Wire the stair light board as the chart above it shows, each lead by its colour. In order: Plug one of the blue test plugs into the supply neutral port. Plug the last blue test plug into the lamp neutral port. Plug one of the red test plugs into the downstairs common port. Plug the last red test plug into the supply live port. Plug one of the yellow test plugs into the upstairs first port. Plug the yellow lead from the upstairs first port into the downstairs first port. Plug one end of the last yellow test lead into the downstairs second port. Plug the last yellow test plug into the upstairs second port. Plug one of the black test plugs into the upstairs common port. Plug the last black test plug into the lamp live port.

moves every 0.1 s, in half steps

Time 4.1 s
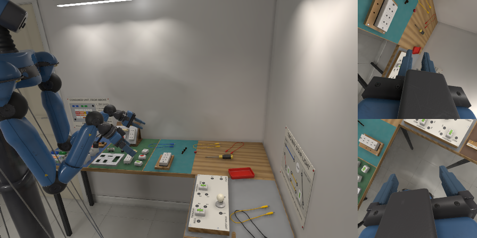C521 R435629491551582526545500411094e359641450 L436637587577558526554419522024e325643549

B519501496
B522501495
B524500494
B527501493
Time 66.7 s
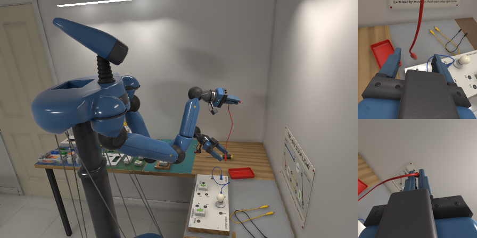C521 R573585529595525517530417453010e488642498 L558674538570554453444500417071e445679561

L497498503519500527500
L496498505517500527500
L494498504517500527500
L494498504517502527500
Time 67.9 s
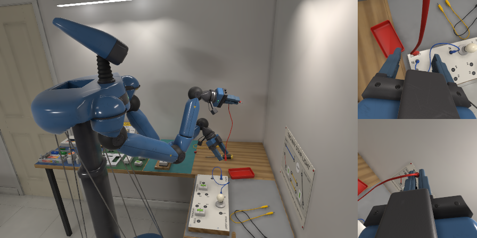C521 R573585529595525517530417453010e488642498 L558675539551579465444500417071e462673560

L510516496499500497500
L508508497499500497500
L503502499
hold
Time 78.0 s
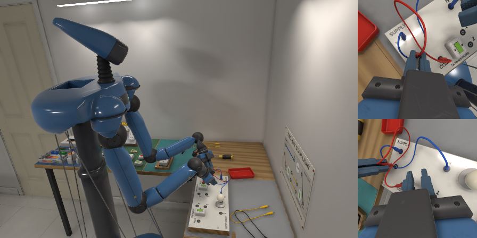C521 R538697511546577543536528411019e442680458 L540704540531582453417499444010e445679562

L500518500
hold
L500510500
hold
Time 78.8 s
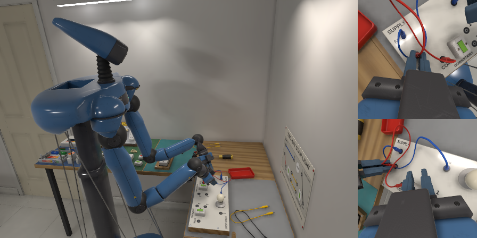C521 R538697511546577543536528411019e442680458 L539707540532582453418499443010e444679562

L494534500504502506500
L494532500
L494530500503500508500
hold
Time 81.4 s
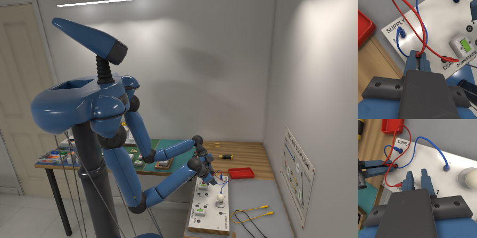C521 R538697511546577543536528411019e442680458 L539709541532582453418500443010e443679561

L485534494
hold
hold
L492532499
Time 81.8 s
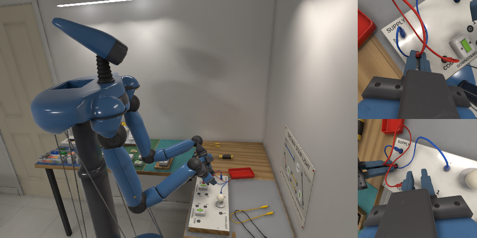C521 R538697511546577543536528411019e442680458 L539709540533582454418501443010e443679561

L497532503
L498532504
hold
L494532500505500509500
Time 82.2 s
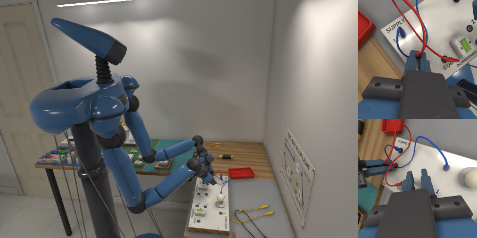C521 R538697511546577543536528411019e442680458 L539709541532582453417500444010e444679562

L493532497
L491532496
hold
hold
L496510498500502504500
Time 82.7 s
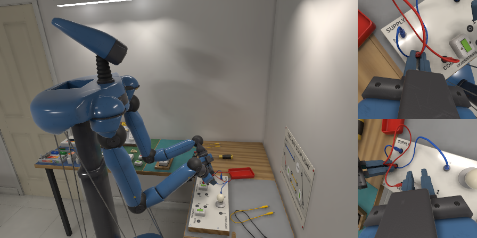C521 R538697511546577543536528411019e442680458 L539709540532583454418500443010e443679561

L500490500499500502500
L500474500497500501500
L500462500
L500448500
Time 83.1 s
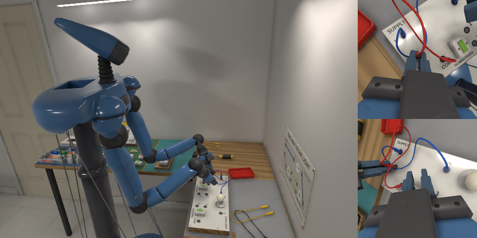C521 R539697511546577543536528411019e442680458 L540705541531583453418499443010e445679562

L498454499
L496466500
L493478501
L485492505
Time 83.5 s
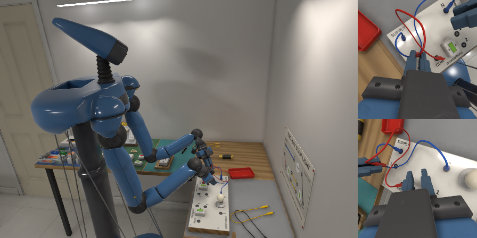C521 R538697511546577543536528411019e442680458 L538697541532582453418499443010e446679562

L476504505
L475518503
L481524503
L490518502
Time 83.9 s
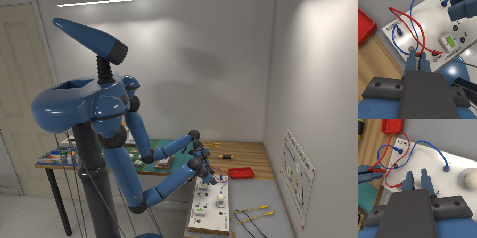C521 R538697511546577543536528411019e442680458 L534700542532582453418499443010e441680562

hold
hold
hold
L501514498506500502500
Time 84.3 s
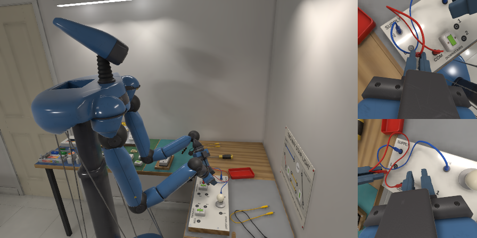C521 R538697511546577543536528411019e442680458 L534701542531582453418499443010e440680562

L506526496509500504500
L512520496
L519510497
L523506497
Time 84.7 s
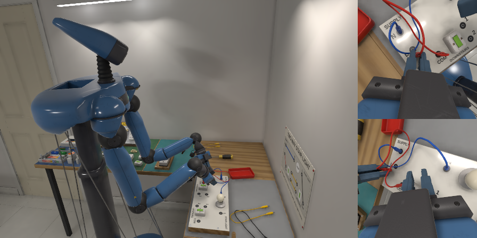C521 R538697511546577543536528411019e442680458 L536705541530585456418500443010e443679561

L522502494
L514500497
L506502500
L500510500
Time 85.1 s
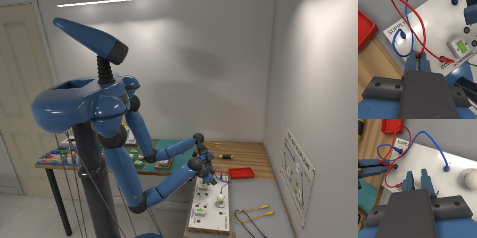C521 R538697511546577543536528411019e442680458 L540706540530585456418500443010e445679561

L498514499
L498512499
hold
L500504500
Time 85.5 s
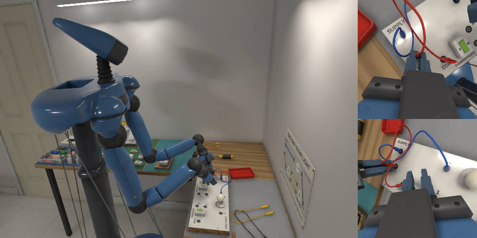C521 R538697511546577543536528411019e442680458 L540708540530584456418500443010e445679561

hold
L500504500
L498512499502500501500
L496522498503500503500
L494528498
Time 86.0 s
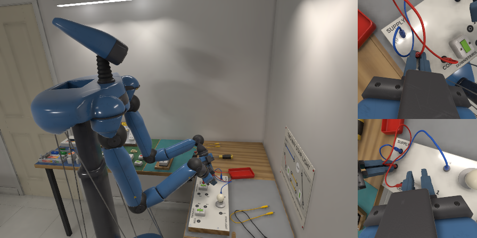C521 R538697511546577543536528411019e442680458 L539709540530585456418500443010e445679561

L493534497504502506500
L492530499
hold
hold
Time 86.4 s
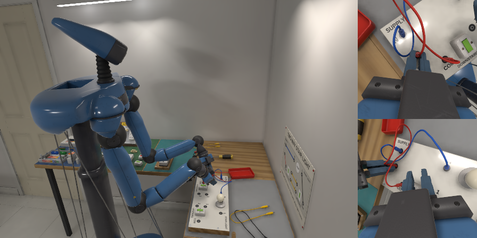C521 R538697511546577543536528411019e442680458 L539710540531584456418501443010e444679561

hold
hold
L496514498502500505500
L500500500499500502500
L501498498
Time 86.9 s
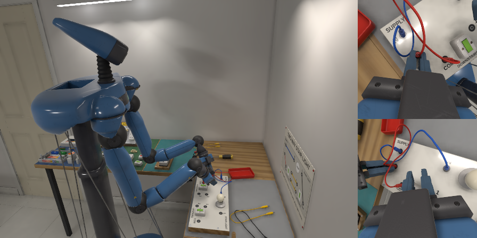C521 R538697511546577543536528411019e442680458 L539710540530584456418500443010e444679561

hold
hold
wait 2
R500500500500500500504 L500498500500500500510
L500498500500500500509
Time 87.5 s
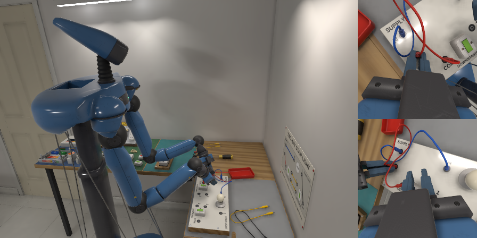C521 R538697511546577543536528411019e442680458 L540710540530585456418500443010e444679561

hold
hold
R497498497 L497494501
R489484489 L495474507
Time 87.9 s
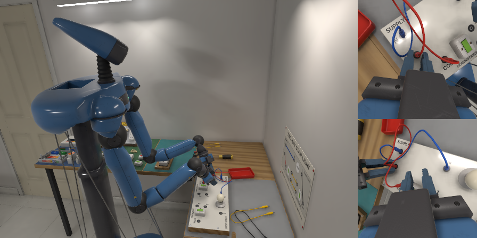C521 R538697511546577543536528411023e442680458 L539709540530585456418500443019e444679561

R482466482502502501500 L493450512
R478454474506506502500 L493432512
R484452470509514504500 L492426508
R500464474515522506500 L501444498
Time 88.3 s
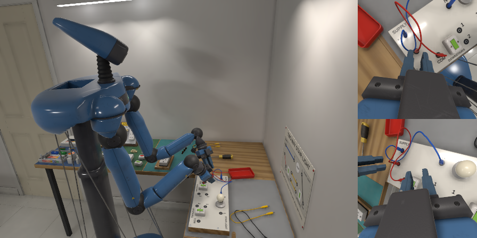C521 R534688506547576544531532410023e440680456 L538695543531585456418500443019e447678562

R513480479520526508500 L508464490498500499500
R522492483521528511500 L511478485
R525496487521528511500 L511484483
R525496487522526509500 L512488481498500499500
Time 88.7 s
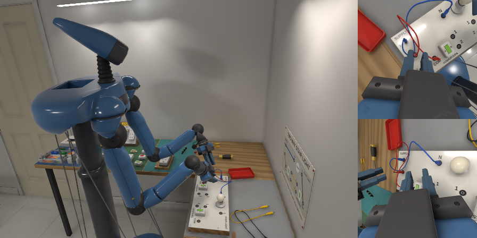C521 R538685502551573545509548413023e441680456 L540689540531584456418500443019e451677561

R525496487522526509500 L512490481
R525496487521528511500 L512490481498500499500
R527500487521528511500 L512490481498500499500
R530500486522526509500 L514492482498500499500
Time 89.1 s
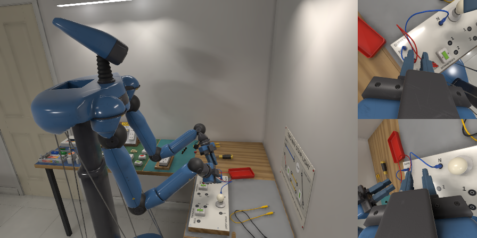C521 R544684499555570546487562423023e443680455 L543687536531583455418500443019e454676561

R528500486522526509500 L515492480
R528500486522526509500 L514490478499500497500
R528498486524526510500 L513488479
R528498486524526510500 L513488479498500499500
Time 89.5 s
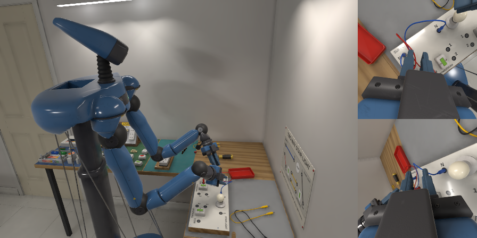C521 R551684496559566547468573439023e445680455 L546685531532583454418500443019e457675559

R528498484522526509500 L515488480
R528500484521526511500 L515488480498500499500
R530498484524526510500 L516490478
R530498484524526510500 L516488478498500499500
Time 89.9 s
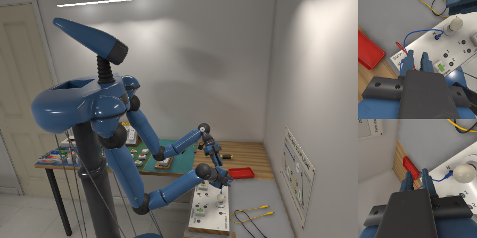C521 R557684492563562546451578461023e447679455 L549683526532582453418500443019e461674558

R528500484524526510500 L514486478
R530500484524526510500 L514488478499498497500
R531500483524526510500 L516488478
R531500483522526509500 L516488478498500499500
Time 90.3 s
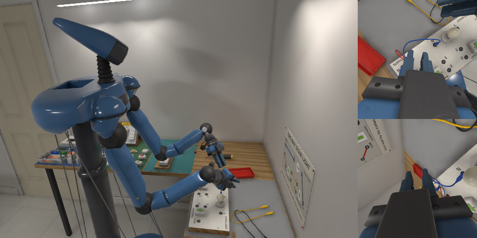C521 R564684488567559544439579487023e450678454 L553680521534581453418501443019e464672556

R531500483522526509500 L514488478
R531502483522526509500 L514488478498500499500
R529502482524526510500 L516488478
R529502482524526510500 L516488478
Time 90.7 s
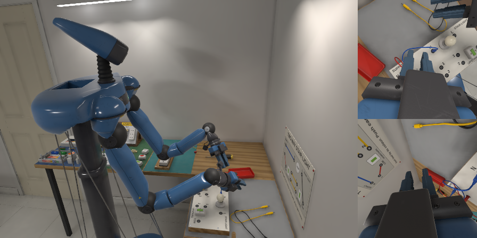C521 R571685484571557541434573514023e454678454 L556677516534581452418500443019e468670554

R532504481523526507500 L514488478498500499500
R531506483523526507500 L514490478
R529506482524526510500 L516490478499498497500
R528506484524526510500 L516490478
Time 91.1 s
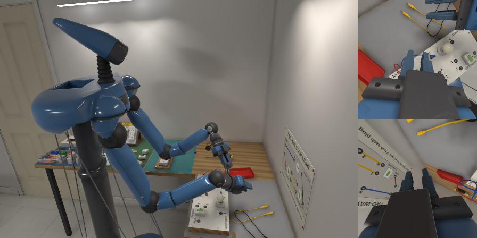C521 R578686480575555536434564540023e457676454 L560675511535580451418500442019e471668552

R527508483525524508500 L513490479498500499500
R527508483525524508500 L513488479
R527510483524524510500 L513488479498500499500
R526512485524524510500 L513490479
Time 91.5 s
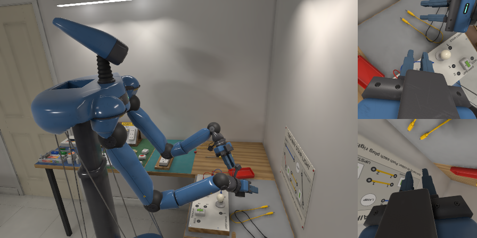C521 R584688477578554532440549563023e461675454 L563673507535579450418500442019e474666550

R526512485525524508500 L513492479498500499500
R524514484527524509500 L512490481
R522516483527524509500 L512490481499498497500
R522516483527524509500 L512490481
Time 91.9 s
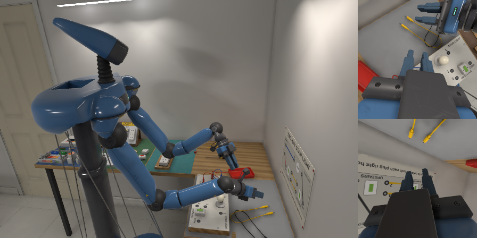C521 R590692473580553529451530582023e465674453 L566671502536578450419500442019e477664548

R521518485526524511500 L512490481498500499500
R521522485524522510500 L512490481498500499500
R519526486525522508500 L512490481
R516532487523520507500 L510490482
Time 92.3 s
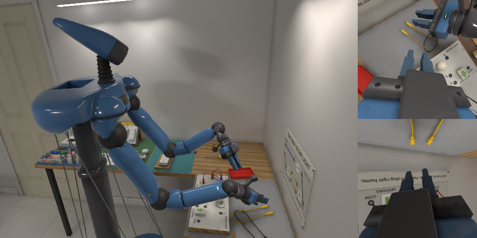C521 R595697470580554525465509593023e468672453 L569669498537578449419500441019e479662546

R512538488517516505500 L507492488498500499500
R506540492509510504500
R501540498 L501498498
R499526502500500500500
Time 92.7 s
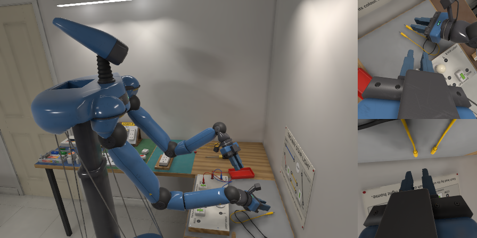C521 R597706468581555523472500596023e469671453 L570668496537577449419500441019e480661545

hold
hold
hold
R516512504500498500500 L498498499500500500540
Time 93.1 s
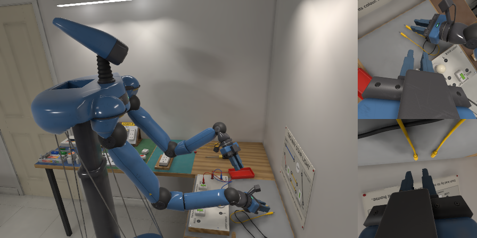C521 R597707468581554524472500596023e469671453 L570668496537577449419500441019e480661545

R530524510501496498500 L500498500500500500540
R528530510501496498500 L500500500500500500540
R519530506500496500500 L500500500500500500540
R507524503 L500500500500500500540
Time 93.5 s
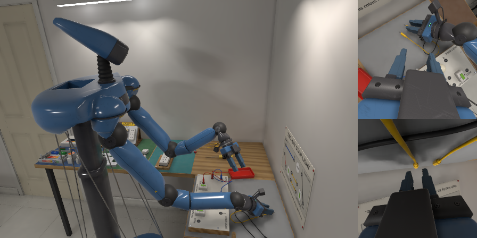C521 R603714470580554526469500595023e477667453 L570668496537577449419500441055e480661545

R500520500 L498498499500500500540
R498516499 L497498501500500500530
R500512500
R500506500
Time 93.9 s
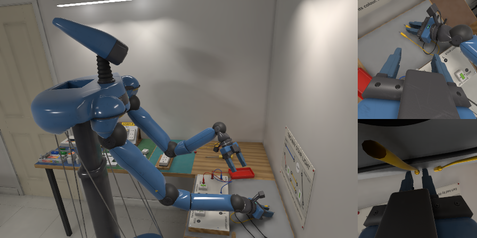C521 R603717470580554526469500595023e478667453 L570668496537577449419500441076e480661545

hold
R500502500
hold
hold
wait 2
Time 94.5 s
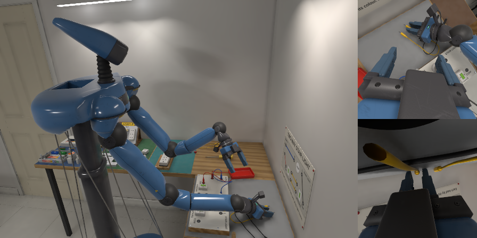C521 R603717470580553526469500595023e478667453 L570668496537577449419500441089e480661545

R500502500500500500477
hold
hold
hold
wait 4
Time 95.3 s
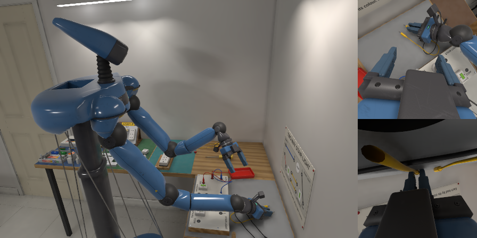C521 R603717470580553526469500595010e478667453 L570668496537577449419500441089e480661545

hold
hold
R499496502
R500472500
